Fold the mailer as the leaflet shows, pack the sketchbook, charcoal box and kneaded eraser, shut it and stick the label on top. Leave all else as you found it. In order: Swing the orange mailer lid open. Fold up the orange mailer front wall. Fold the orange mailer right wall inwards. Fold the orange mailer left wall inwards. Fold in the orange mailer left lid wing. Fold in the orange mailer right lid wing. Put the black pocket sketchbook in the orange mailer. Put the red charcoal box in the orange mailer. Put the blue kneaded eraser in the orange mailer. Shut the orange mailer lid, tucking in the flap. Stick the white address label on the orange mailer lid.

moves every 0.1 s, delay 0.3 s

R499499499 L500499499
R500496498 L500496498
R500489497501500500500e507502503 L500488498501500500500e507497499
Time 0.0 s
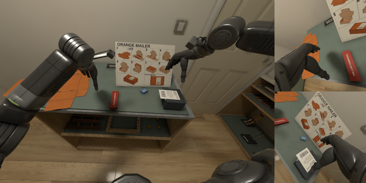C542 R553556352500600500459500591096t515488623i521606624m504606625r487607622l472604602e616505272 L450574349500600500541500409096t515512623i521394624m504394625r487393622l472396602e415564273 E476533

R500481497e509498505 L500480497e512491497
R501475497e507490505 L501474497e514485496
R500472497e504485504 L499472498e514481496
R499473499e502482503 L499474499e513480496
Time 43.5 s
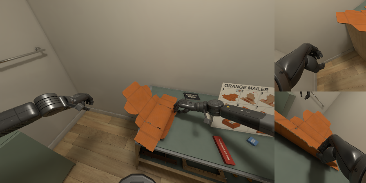C539 R569629351468591527425459551000t515535623i521547625m504547624r487547621l472548609e632561265 L427606344504598521483521404022t515472624i521435625m504434626r487434622l472432609e367562253 E500538

R498499488500516500500
R497499488500516500500
R496499488499516499500
R495500488499516499500
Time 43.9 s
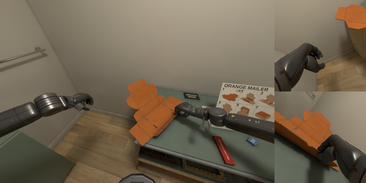C539 R568628346476591534439459567000t515535623i521547625m504547624r487547621l472548609e635558259 L427606344504598521483521404022t515472624i521435625m504434626r487434622l472432609e367562253 E500538

R495500489498516499500
R495500489498516499500t502532485m501487491r501496499
R494499489498516499500e497504506
R493500490497516499500e498507507
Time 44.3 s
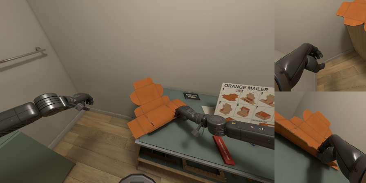C539 R567628342483591537454460579000t515535623i521547625m504547624r487547621l472548609e635556258 L427606344504598521483521404022t515472624i521435625m504434626r487434622l472432609e367562253 E500538

R493499491497516499500
R493500491497516499500
R492500491497516499500
R491499492497516499500
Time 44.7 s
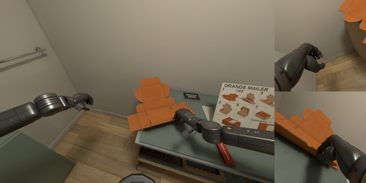C539 R564628337494593536474463589000t515535623i521547624m505546624r487546622l472548609e634557260 L427606344504598521483521404022t515472624i521435625m504434626r487434622l472432609e367562253 E500538

R491499492497516500500
R491500492496516500500
R491500493496516500500
R490499494496516500500e479505531
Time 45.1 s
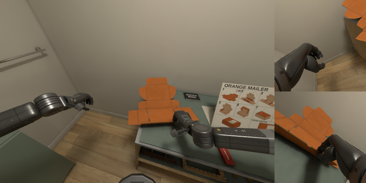C539 R561628333503594533495468594000t515535623i521546624m505546624r487547622l472548609e631559268 L427606344504598521483521404022t515472624i521435625m504434626r487434622l472432609e367562253 E500538

R489499495496516501500e477505530
R490500495496515501500e478506526
R494503496497510500500
R499506498
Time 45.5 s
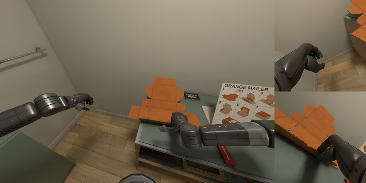C539 R556628329509596525521474594000t515534624i521546624m505546623r487546622l472548609e621563283 L427606344504598521483521404022t515472624i521435625m504434626r487434622l472432609e367562253 E500538

R501505500
Rt503533484i497479488r501496497
hold
hold
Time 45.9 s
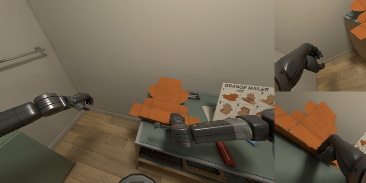C540 R555630328512597521529476593000t515534624i521546624m505546623r487546622l472548609e617565287 L427606344504598521483521404022t515472624i521435625m504434626r487434622l472432609e367562253 E500538

hold
hold
R502499500
hold
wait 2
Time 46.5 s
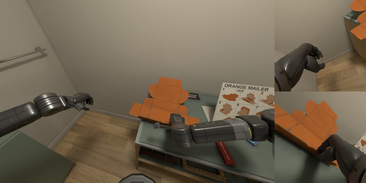C539 R555630328511597521529476593000t515534624i521546624m505546623r487546621l472548609e617565287 L427606344504598521483521404022t515472624i521435625m504434626r487434622l472432609e367562253 E500538

R500500500i497480489m501487491r501496498
R499500501500500500500 B500500498
R496500502500499500500 B499500495
R494500503 B499499492
R493500504500498500500 B499499490
R492500506500498500500 B499499488
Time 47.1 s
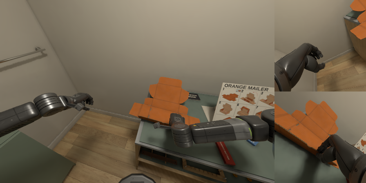C539 R555630329511597521529476593000t515534624i521546624m504546623r487546621l472548609e617565287 L427606344504598521483521404022t515472624i521435625m504434626r487434622l472432609e367562253 E500538

R490499507500497500500 B498499486
R488500507500497500500 B498499485
R486500508500497500500 B498498483
R484500508500496500500 B497498481
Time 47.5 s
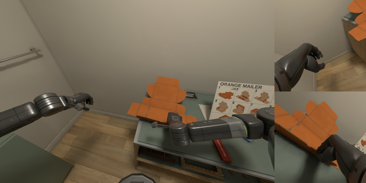C539 R551630331511597522526476594000t515534624i521546624m504546623r487546621l472548609e614566290 L427606344504598521483521404022t515472624i521435625m504434626r487434622l472432609e367562254 E500538

R484500509500496500500e488498511 B497498479
R483500508500496500500e487498511 B497499478
R482499509500496500500e488500510 B497498478
R481499509500495501500e487501509 B497498477
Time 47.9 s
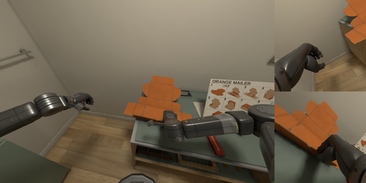C540 R545630334510597522521476595000t515534624i521546624m504546623r487546621l472548609e611566293 L427606344504598521483521404022t515472624i521435625m504434626r487434622l472432609e367562253 E500538

R481499508500495500500e486500510 B497498477
R482499508500496500500e486500510 B497498477
R481499507500496500500t503533484m502486490r501497499e486501509 B497498477
R482500507500496500500e487502508 B497499478
